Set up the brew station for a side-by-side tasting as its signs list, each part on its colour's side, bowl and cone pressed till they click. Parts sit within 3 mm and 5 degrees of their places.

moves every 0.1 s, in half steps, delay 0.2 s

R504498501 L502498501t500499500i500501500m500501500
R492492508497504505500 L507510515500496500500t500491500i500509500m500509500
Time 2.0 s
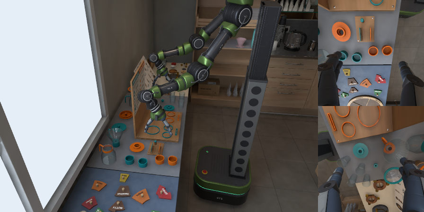C531 R503713686500600500403500524126t500425646i512574647m488574647e568631702 L496713537500600500597500475126t500575645i512426647m488426647e555638579

R472484521495510513500 L512528534500490500500t500488500i500512500m500512500
R449472536491518523500 L520552559500484500500t500489500i500511500m500511500
R434462550488522529500 L524570579498480500500t500489500i500511500m500511500
R428452560487526534500 L529580592500476500500t500489500i500511500m500511500
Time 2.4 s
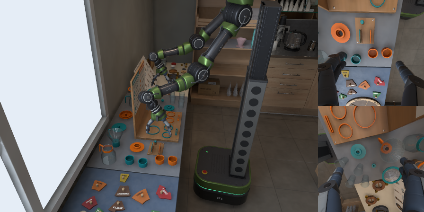C531 R501712687497600499404498527126t500425646i512574647m488574647e568631703 L497715539500600500598500478116t500568646i512434647m488434647e555639580

R427446564488528536500 L530580596500474502500t500489500i500511500m500511500
R431438567490528535500 L531578600502470501500t500494500i500504500m500504500
R436430570489528533500 L530574602504470501500t500477499i500517500m500517500
R443422573489530533500 L530568604506468501500t500495500i500504500m500504500
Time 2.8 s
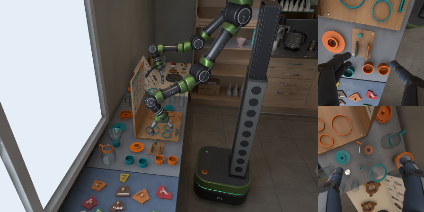C531 R486703698474596493413480544126t500425646i512574647m488574647e570634710 L502731556500600500600500494087t500553646i512448647m488448647e559643586

R448416576489532533500 L529560608506468501500t500478497i500519499m500519499
R456408576487532532500 L529546615509464502500t500509500i500494500m500494500
R466402574486534530500 L528532621513462503500t500510500
R475392569484534528500 L526514621515460505500
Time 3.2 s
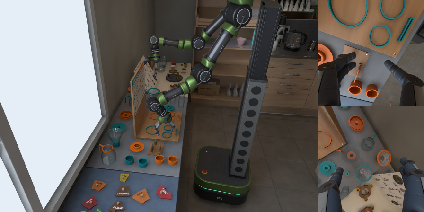C531 R474689711454589494428467561126t500425646i512574647m488574647e573636717 L507743575500600503599500514058t500536645i512461647m488461647e562646591

R486386565481534525500 L521494618518460506500
R499382560478534521500 L517474611521460510500
R512378553475532518500 L514454606521462512500
R524376544473530516500 L510436596524462513500
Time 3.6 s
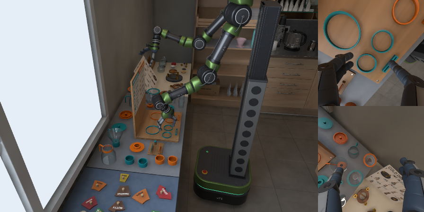C531 R469669724439579497449464578126t500425646i512574647m488574647e577638722 L511746597496599511592500539081t500550646i512451647m488451647e572651598

R537378535473526515500 L505420591524464515500
R548380530471522515500 L502408582524464517500
R558382528469518515500 L499398574522466517500
R564386528469514517500 L497388566521468520500
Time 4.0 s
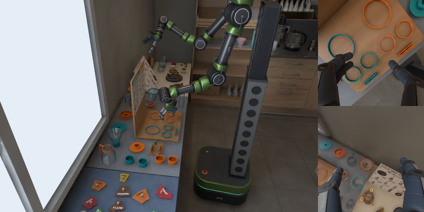C531 R474647732431572497468474591126t500425646i512574647m488574647e580640727 L512734615484596521581500559082t500550646i512451647m488451647e587656602

R570390529472510519500 L495382559519470520500
R577394530472506523500 L493380551519470520500
R581396531476504528500 L490378543517470521500
R584400528479502532500 L488376536518470523500
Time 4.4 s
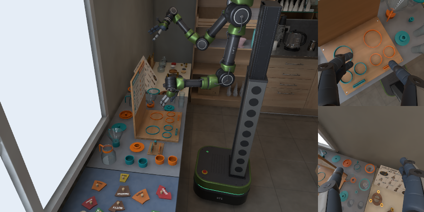C531 R485626737423563490479489597126t500425646i512574647m488574647e586642732 L511715627468591528567500574082t500550646i512451647m488451647e602658604

R586402527481500533500 L486372528516472523500
R583412522484500530500 L484372520513472522500
R573426516488500527500 L481370515511472522500
R553448508492500520500 L479374505509470521500
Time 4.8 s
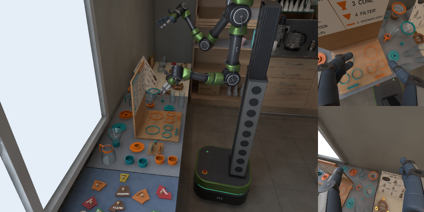C531 R500607742412545484481498598126t500425646i512574647m488574647e593645736 L508692634452583529552500586082t500550646i512451647m488451647e611658605

L474374494509470521500
L474386485508470517500
L475402479505474513500
L483434481502480510500
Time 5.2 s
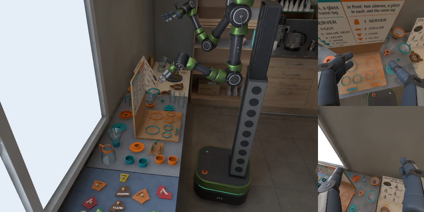C531 R508598743408534482481500598126t500425646i512574647m488574647e599647738 L504669634438575523535500594082t500550646i512451647m488451647e614658605

L493464489501490506500
hold
hold
R504498499
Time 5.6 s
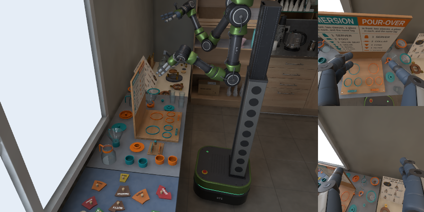C531 R508599743408534482481500598126t500425646i512574647m488574647e599647738 L501658632432571517524500597082t500550646i512451647m488451647e611658605

hold
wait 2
R503496497 L501500498
hold
hold
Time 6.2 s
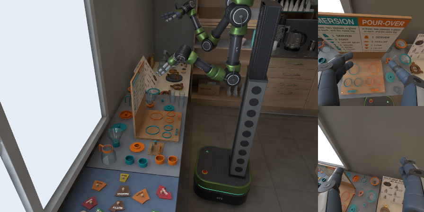C531 R508599743408534482481500598126t500425646i512574647m488574647e599647738 L501658632431571517524500597082t500550646i512451647m488451647e611658605

hold
hold
B504501504
B515505515
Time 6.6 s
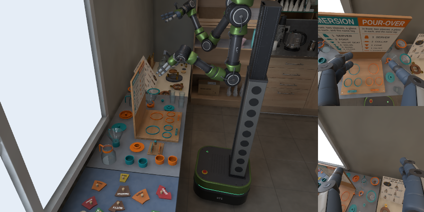C531 R508598743408534482481500598126t500425646i512574647m488574647e599647738 L501658631431571517524500597082t500550646i512451647m488451647e611658605

L500500498 B526508526
B530509530
B525508525
B513504513
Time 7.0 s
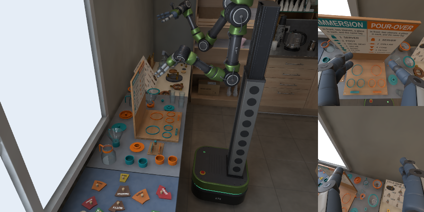C531 R498598736409534477476500597126t500425646i512574647m488574647e589647736 L496657624430570513519500598082t500550646i512451647m488451647e607658603

hold
hold
hold
hold
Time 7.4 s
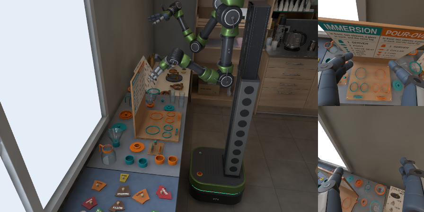C531 R485599729410535474473500596126t500425646i512574647m488574647e578647733 L488659617431571511516500599082t500550646i512451647m488451647e603658602

hold
hold
hold
hold
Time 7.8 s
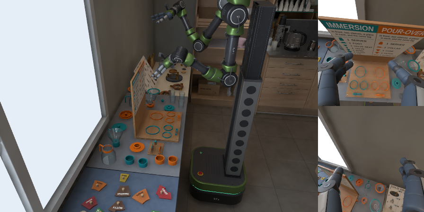C531 R489598731409534474473500596126t500425646i512574647m488574647e579647734 L491658619430571511516500599082t500550646i512451647m488451647e603658602

hold
hold
hold
hold
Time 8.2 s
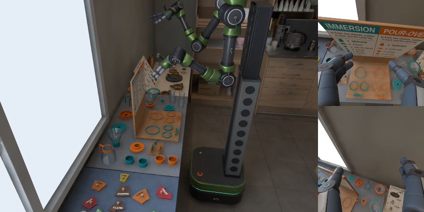C531 R487598730410534474473500596126t500425646i512574647m488574647e578647734 L490658618430571511516500599082t500550646i512451647m488451647e603658602

R496504499 L496506499
R497512497e498512500 L498512499e498512500
R501520498e498522500 L501520498e498524500
R506530499e498534500 L506530499e498536500
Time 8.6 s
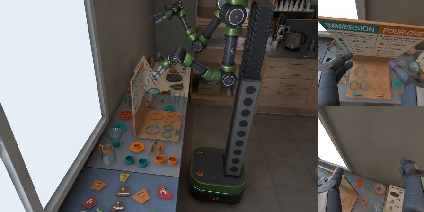C531 R488598730410534474473500596126t500425646i512574647m488574647e579647734 L490658618430571511516500599082t500550646i512451647m488451647e603658602

R506538501e498542500 L506538499e498542500
R504550499e501548498 L504550499e500548500
R502558500e505554497 L502558500e502550500
R501558498e505554497 L500560500e502550500
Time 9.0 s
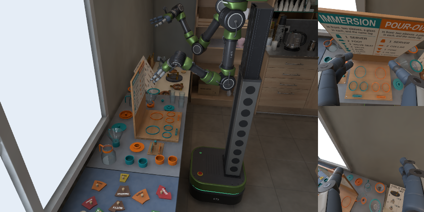C531 R488605730410534474473500596126t500425646i512574647m488574647e579653734 L490665618430571511516500599082t500550646i512451647m488451647e603663602

R501556498e503552497 L502556500e502550500
R501550498e500550500 L502550500e500550500
R504548499e500550500 L504548499e498550500
R504544499e496548501 L502546500e496550499
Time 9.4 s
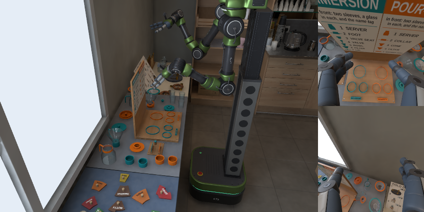C531 R488616730410534474473500596126t500425646i512574647m488574647e580662733 L490676618430571511516500599082t500550646i512451647m488451647e604672602

R504546499e498548500 L502548500e496550499
R502548500e500550500 L501548498e498550500
R502548500e500550500 L501548498e498550500
R502546500e498548500 L501546498e498550500
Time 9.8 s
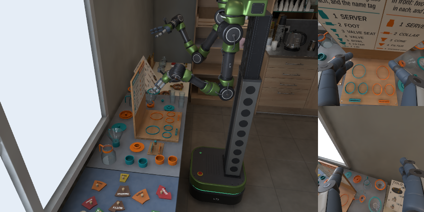C531 R488624730410534474473500596126t500425646i512574647m488574647e580671733 L490684618430571511516500599082t500550646i512451647m488451647e604681602

R504548499e500548500 L502548500e498550500
R504546499e498548500 L502546500e498550500
R502548500e500550500 L502550500e500550500
R501546498e498548500 L502546500e498550500
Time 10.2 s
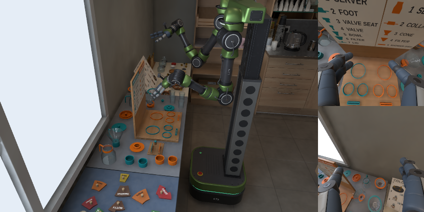C531 R488634730410534474473500596126t500425646i512574647m488574647e580680733 L490693618430571511516500599082t500550646i512451647m488451647e604690602

R501548498e500548500 L502548500e498550500
R501548498e500550500 L502548500e498550500
R502548500e500550500 L502550500e500550500
R502548500e500548500 L504548499e498550500
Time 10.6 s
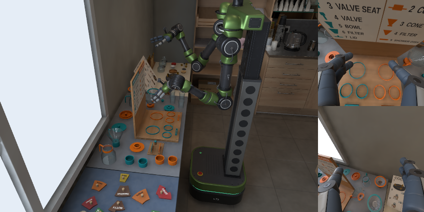C531 R488641730410534474473500596126t500425646i512574647m488574647e580689733 L490701618430571511516500599082t500550646i512451647m488451647e604699602

R504546499e498548500 L502546500e498550500
R504546499e498548500 L502546500e498550500
R504548499e500548500 L501548498e498550500
R502548500e500548500 L501548498e498550500
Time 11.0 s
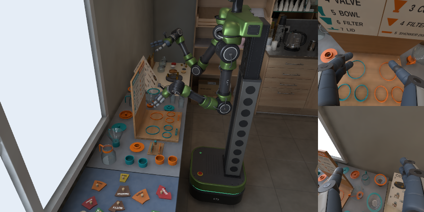C531 R488652730410534474473500596126t500425646i512574647m488574647e580698733 L490711618430571511516500599082t500550646i512451647m488451647e604708602

R502546500e498548500 L502546500e498550500
R502542500e496548501 L502544500e496550499
R502538500e493546504 L502538500e494550499
R502530500e491538504 L502530500e494542499
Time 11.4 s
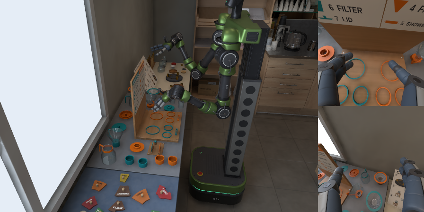C531 R488660730410534474473500596126t500425646i512574647m488574647e580707733 L490720618430571511516500599082t500550646i512451647m488451647e604717602

R501518498e495524503 L502518500e494528499
L502508500
hold
R504500499
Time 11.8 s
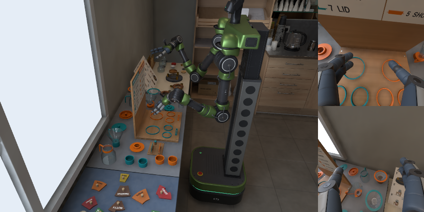C531 R488665730410534474473500596126t500425646i512574647m488574647e578714734 L490725618430571511516500599082t500550646i512451647m488451647e603725602

hold
hold
L501500504
L494500528500496500500
R502500500 L485498559500490498500
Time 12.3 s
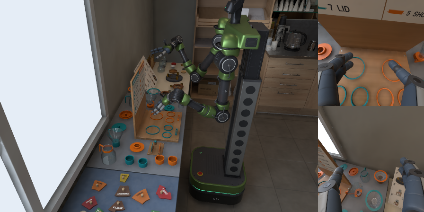C531 R488665730410534474473500596126t500425646i512574647m488574647e578715734 L490725618430571511516500599082t500550646i512451647m488451647e603725602

L478498591500484498500
L473496615500480498500
L476496627500478500500
L481498632502480501500
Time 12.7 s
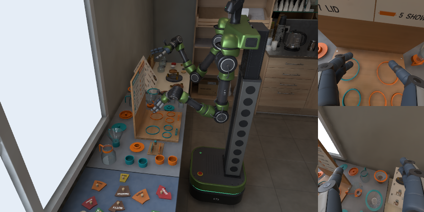C531 R488666730410534474473500596126t500425646i512574647m488574647e578715734 L488725627431572507510500599082t500550646i512451647m488451647e601725601

L490498634503480503500
L494498633501480504500
L496500634501480506500
L496500632501482506500
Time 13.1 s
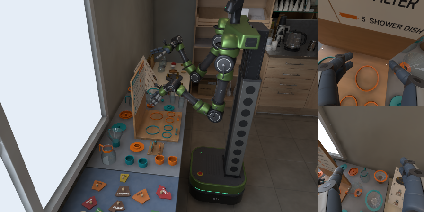C531 R488666730410534474473500596126t500425646i512574647m488574647e578715734 L484725650430572497497500600082t500550646i512451647m488451647e593725603

L489502632501482506500
L478500626499484506500
L455500617499484504500
L431500602500486502500
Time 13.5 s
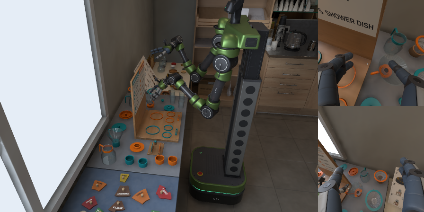C531 R488666730410534474473500596126t500425646i512574647m488574647e578715734 L482725675429569488484500599082t500550646i512451647m488451647e584724613

L407500579502490500500
L392500558503492497500
L393498535503496495500
L408498519503498495500
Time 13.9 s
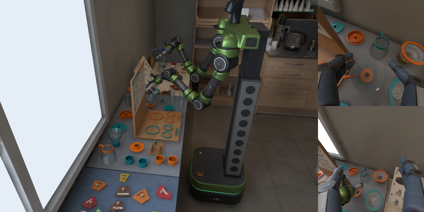C531 R488666731410534474473500596126t500425646i512574647m488574647e579715734 L471726694429568481475501597082t500550646i512451647m488451647e572717629

L444498505
L475498500501500498500
hold
hold
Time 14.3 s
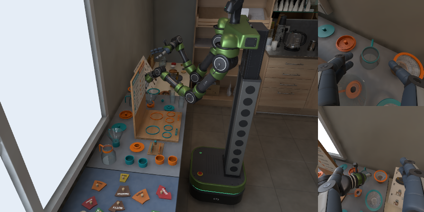C531 R488666731410534474473500596126t500425646i512574647m488574647e579715734 L455726700432570480472500596082t500550646i512451647m488451647e559709637

hold
hold
hold
L501498496
hold
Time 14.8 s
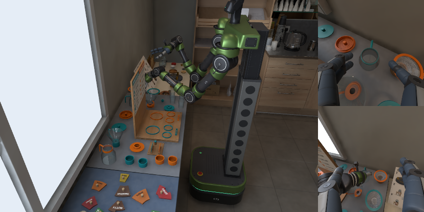C531 R488666731410534474473500596126t500425646i512574647m488574647e579715734 L454726700432571480472500596082t500550646i512451647m488451647e559709638

hold
hold
L488518491t500495500i500504500m500504500
L474538485
L463552484
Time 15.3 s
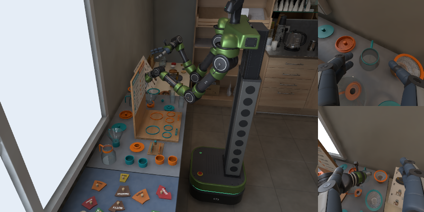C531 R488666730410534474473500596126t500425646i512574647m488574647e579715734 L454726700432571480473500596082t500550646i512451647m488451647e559709637

L463554484t500499500i500500499m500500499
L469548489t500493499i500505499m500505499
L475538489t500499500i500502500m500502500
L486522493t500491499i500507500m500507500
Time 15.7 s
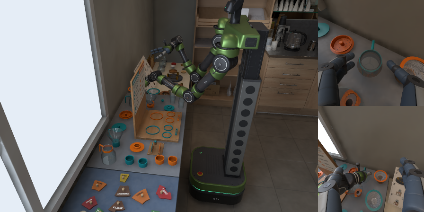C531 R488666730410534474473500596126t500425646i512574647m488574647e579715734 L447736697432571480472501596074t500546646i512454647m488454647e556708637

Lt500502500i500500501m500500501
Li500499500m500499500
Lt500496501i500504500m500504500
Lt500495501
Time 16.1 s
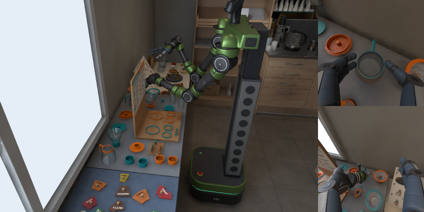C531 R488666731410534474473500596126t500425646i512574647m488574647e579715734 L445740697432571480472500596065t500541645i512458647m488458647e555707636

Lt500495500
Lt500500499i500505500m500505500
Li500505500m500501500
Lt500501500i500505500
Li500505500m500499500
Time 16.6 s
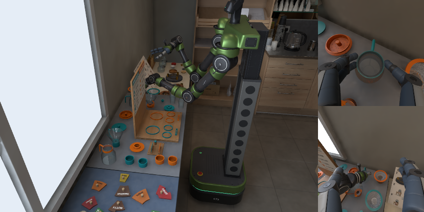C531 R488666731410534474473500596126t500425646i512574647m488574647e579715734 L445740697432571480472500596059t500539645i512464647m488462647e555707636

Li500501500m500501500
Lt500489499i500506499m500508499
Lt500480496i500513497m500515497
Lt500474493i500519495m500519496
Lm500519496
Lt500475494i500520495m500521496
Lt500476494i500521495
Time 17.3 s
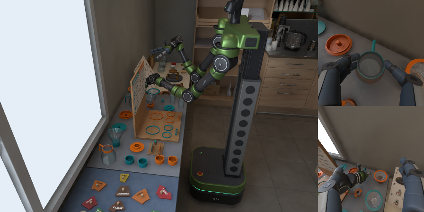C531 R488666731410534474473500596126t500425646i512574647m488574647e579715734 L445740697432571480473500596054t500537645i512467647m488464646e555707636

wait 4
L502496500
hold
hold
L503468497500502502500
L507436496500506502500
L519402494502512500500
L533388492502518500500
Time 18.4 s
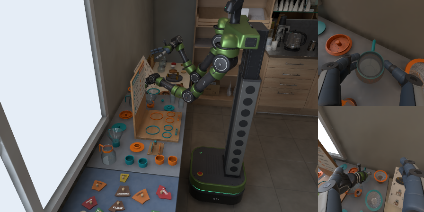C531 R488666731410534474473500596126t500425646i512574647m488574647e579715734 L445739697432571480473500596054t500536645i512467646m488464647e555707636

L553384490500520500500
L569390486500520500500
L586402482500518500500
L596412480500516500500
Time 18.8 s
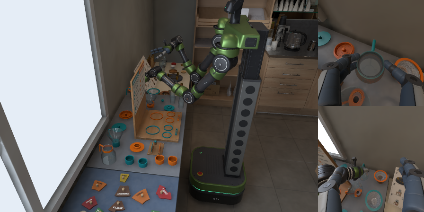C531 R488666730410534474473500596126t500425646i512574647m488574647e579715734 L450720696430571488482500598054t500536645i512467646m488464647e556709635

L607426475
L612438470500506498500
L616454461500500498500
L617466455498496499500
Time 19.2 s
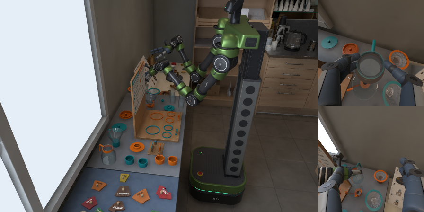C531 R488666730410534474473500596126t500425646i512574647m488574647e579715734 L466704693429570495492499600054t500536645i512467646m488464647e562713632

L616482442498488500500
L609494432500480500500
L596510416500470498500
L578520404500464498500
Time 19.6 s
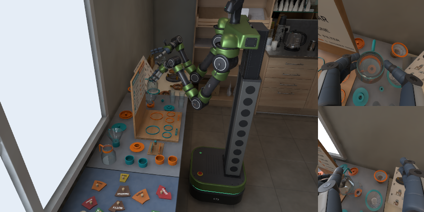C531 R488666731410534474473500596126t500425646i512574647m488574647e579715734 L486697685429571494491500600054t500536645i512467646m488464647e572718627

L553532393500458498500
L532540388500456500500
L510544383500454500500
L495546382500456500500
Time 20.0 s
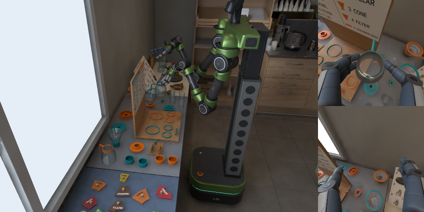C531 R488666730410534474473500596126t500425646i512574647m488574647e579715734 L501700669433571480472500596054t500536645i512467647m488464647e583723618

L483546383498458500500
L475544383498460500500
L469542384498464500500
L465542385500466500500
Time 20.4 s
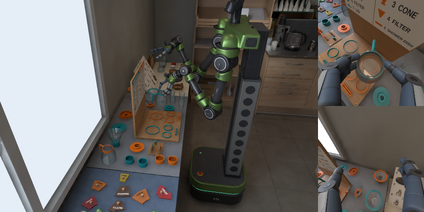C531 R488666730410534474473500596126t500425646i512574647m488574647e578715734 L501709647441571463447500585054t500536645i512467646m488464647e591725608

L461542386500470500500
L459542386500472500500
L459544386500474500500
L460544390500476500500
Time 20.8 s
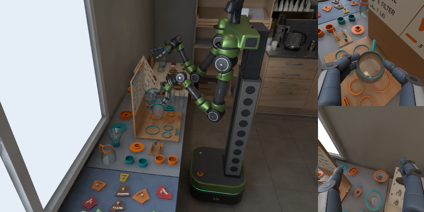C531 R488666730410534474473500596126t500425646i512574647m488574647e579715734 L494717626450572451430500571054t500536645i512467646m488464647e595725603

L467546409498480500500
L476546434498482500500
L487532462
hold
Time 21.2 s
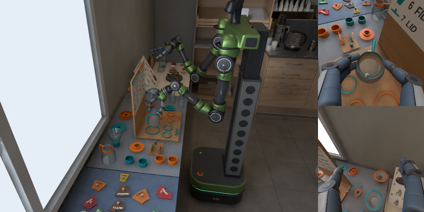C531 R488666730410534474473500596126t500425646i512574647m488574647e579715734 L487725606459572444420501559054t500536645i512467646m488464647e596725602

L499502496
hold
hold
hold
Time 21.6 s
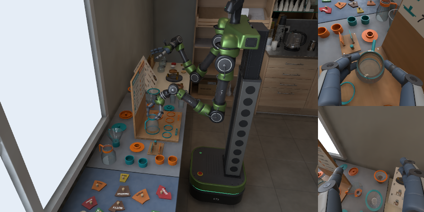C531 R488666730410534474473500596126t500425646i512574647m488574647e579715734 L485730602462571441417501555054t500536645i512467646m488464647e597725602

hold
L502498501
hold
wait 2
L501504498
